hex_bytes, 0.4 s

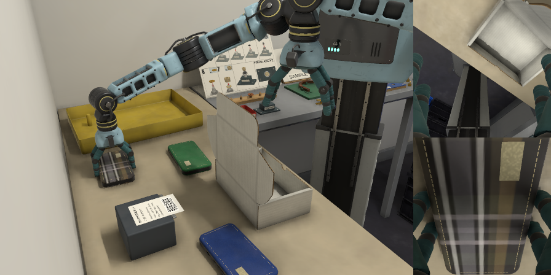R -312 589 984, 0 100 0, 93 0 37, 96, tips 19 -56 132, 19 56 132, -19 56 132, -19 -56 132. L 189 290 732, 0 100 0, -88 0 47, 112, tips 19 66 131, 19 -66 131, -19 -66 131, -19 66 131. Base. Camera 607, -1 45 89, 100 3 0

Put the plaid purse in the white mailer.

8077F27058008008004EE8008E77FC8006AE7D38006AD7D38009497D4800800800800800800000800800800800800800800800800800800800800800800
